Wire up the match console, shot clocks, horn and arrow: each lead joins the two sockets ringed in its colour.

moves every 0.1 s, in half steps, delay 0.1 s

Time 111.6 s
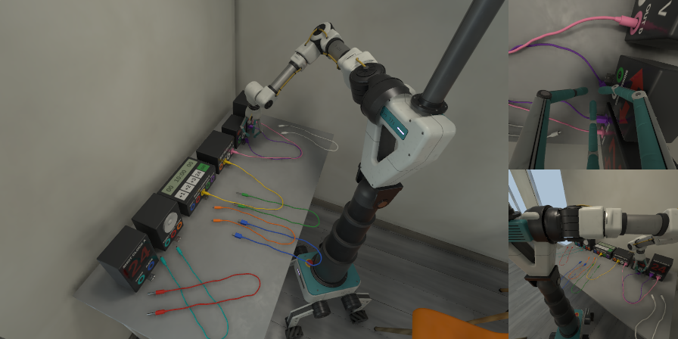C545 R505737546494599512428487569024t500481699i516509699m484509700e579605549

R493552492486500520500
R497544495
R500532496
R501522497t500502500i498499500m503499500
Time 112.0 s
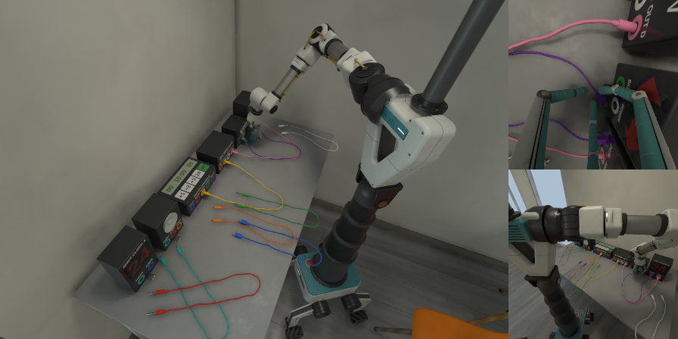C545 R503746544486599506430485569024t500481699i516509699m484509700e577607549

R503512498t500505500i496498500m505498500
R503506498i496498500m505498500
R501502497t500505500i496498500m505497500
Rt500504500i496498500m505497500
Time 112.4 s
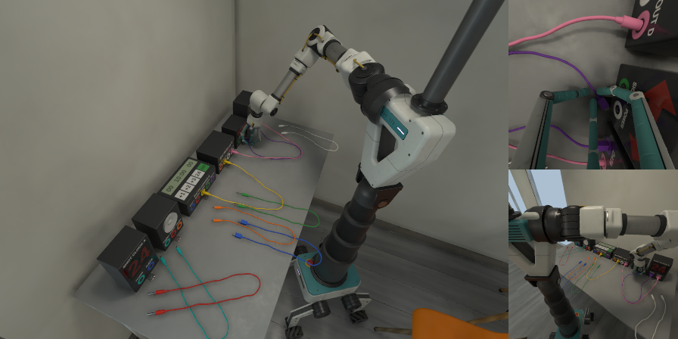C545 R503748544486599506430485570013t500487699i512507699m489506700e576608549

R502500499t500504500i496498500m505497500
Rt500504500i496497500m505497500
Rt500504500i496497500m505497500
Rt500504501i495497500m505497500
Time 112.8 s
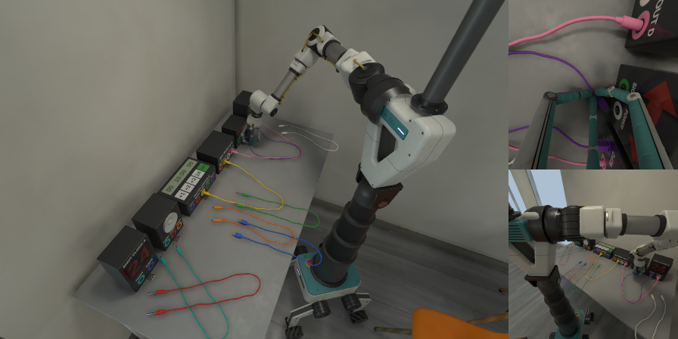C545 R503748544486599506430485570003t500492699i509505700m494503700e576608549

Rt500504500i494497499m506497499
Rt500506500i498499499m507496499
Rt500507499
Rt500507499
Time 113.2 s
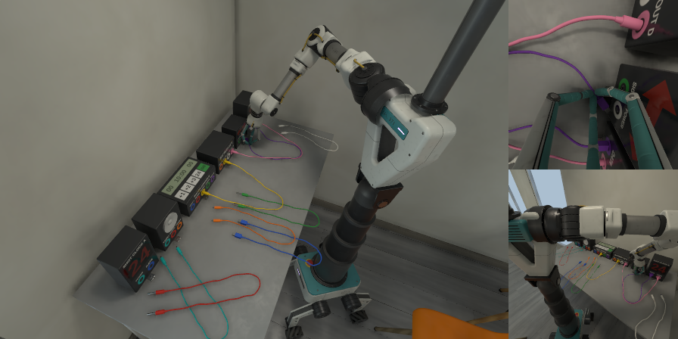C545 R503747544486599506430485570001t500495701i510505701m496503701e576608549

Rt500506497i491495496m509495496
Rt500512495i483490493m517490492
R511498496t500518492i476486489m524485488
R523496491t500519492i475486489m525485487
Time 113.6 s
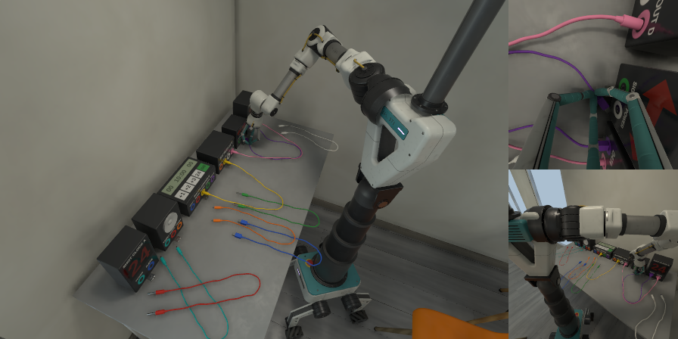C545 R503748544486599506430485570000t500496700i509504700m496503701e576608549

R539496491t500516493i479488490m521487489
R549496489t500510496i485492494m515490493
R551498488t500509497i487493495m513491494
R545498489t500508497i488494495m513492494
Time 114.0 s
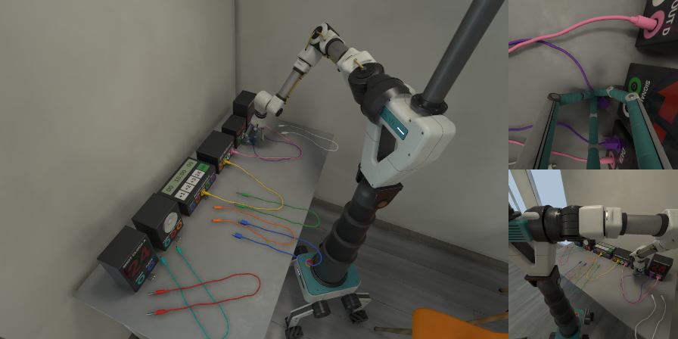C545 R511747543486599507430485570000t500497699i508504700m496503701e580605550

R528498492t500503498i492496496m507495495
Rt500493499i501501498m496501497
Rt500486500i507505499m489505499
R502498496t500486501i508506500m489506500
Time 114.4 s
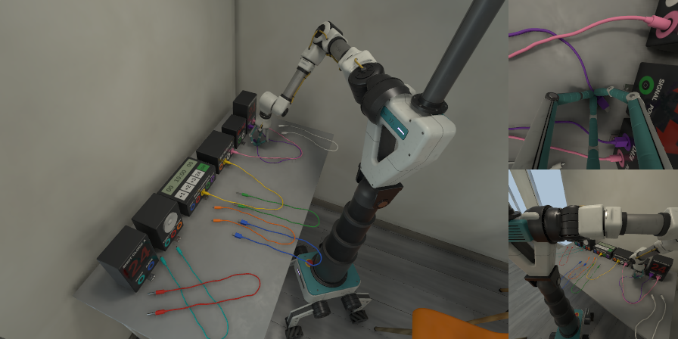C545 R514747542486599506430485570008t500489699i510506699m492504699e582604550

Ri507505501
Ri502501500
hold
hold
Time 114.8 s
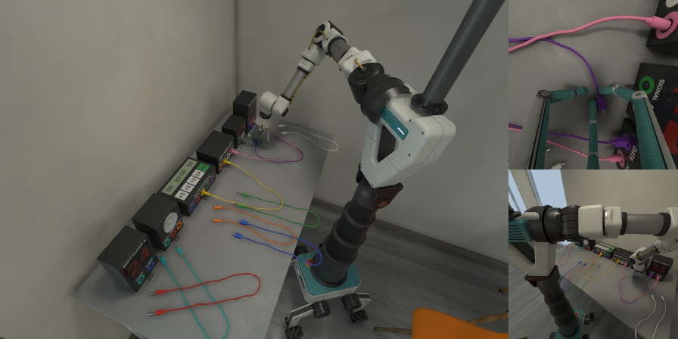C545 R514747542486599506430485570024t500482699i516509699m484509699e582604550

hold
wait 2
Rt500499501
hold
hold
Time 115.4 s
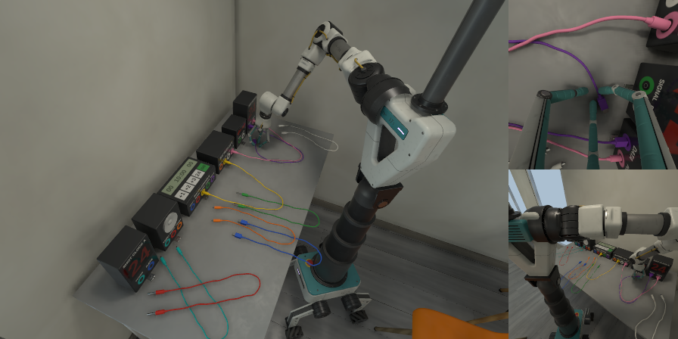C545 R514747542486599506430485570024t500482700i516509699m484509699e582604550

hold
R505484497
R508468498t500498500
R505456501505500492500t500499500
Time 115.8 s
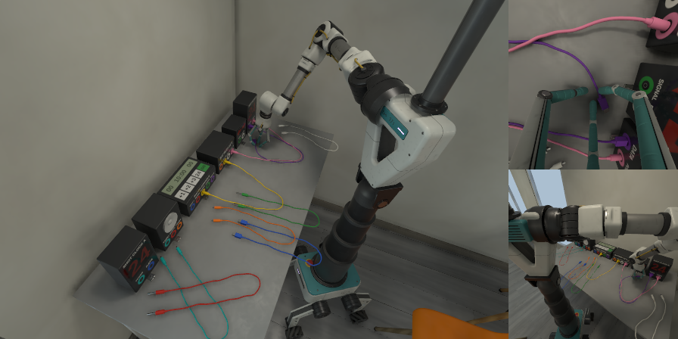C545 R514745542486599506430485569024t500481700i516509699m484509699e583603550

R502456508511502484500t500501499
R496458512516502476500t500501500
R492462514521502473500
R492462514521502473500
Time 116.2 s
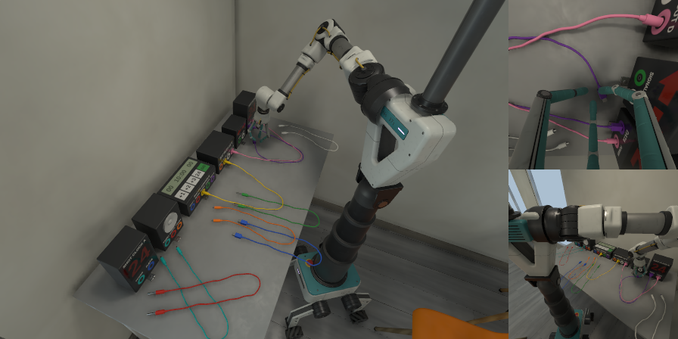C545 R515738545498599515429488569024t500481700i516509699m484509699e582603550

R494466513520502474500
R498476508513502483500
hold
hold
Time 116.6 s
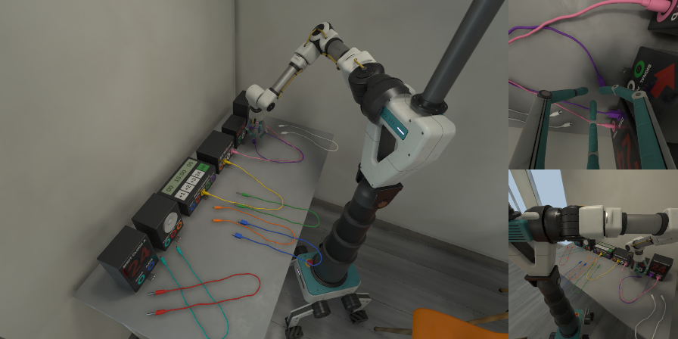C545 R515734547509597523428490569024t500481700i516509699m484509699e578605549

hold
R502498499
hold
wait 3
R501502497497484499500
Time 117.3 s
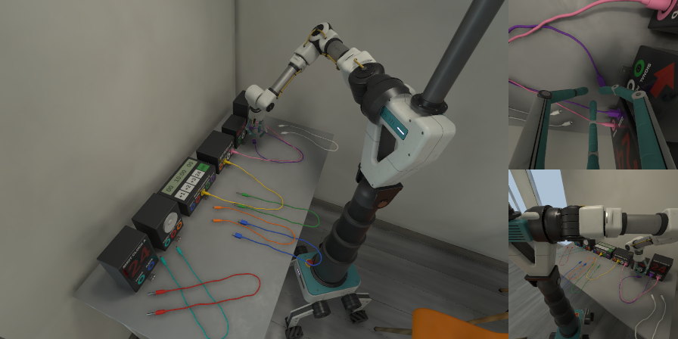C545 R514734548509597524428490569024t500481700i516509699m484509699e577605549

R497506495493470500500
R497508495492460498500
R496508493490458499500
R496510493490458499500
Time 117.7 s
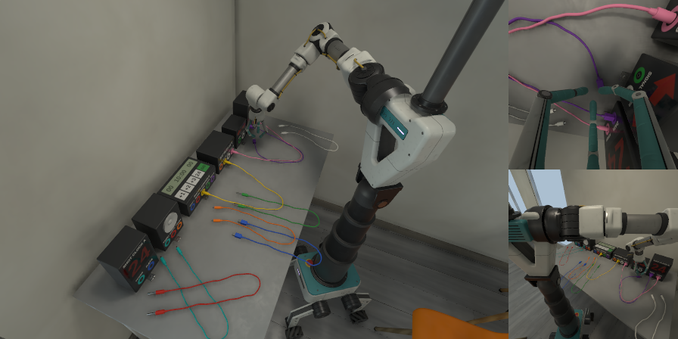C545 R514735547506597521417493555024t500481700i516509699m484509699e578605549

R496510493490458499500
R496510493492456498500
R494510494492456498500
R495510496490458499500
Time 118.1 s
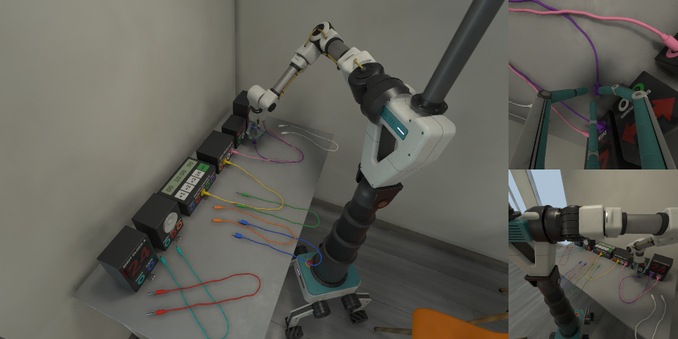C545 R512738546502599517405497531024t500481700i516509699m484509699e578605549

R495510496489458497500
R495510496489458497500
R494510494492458498500
R495510496492458498500
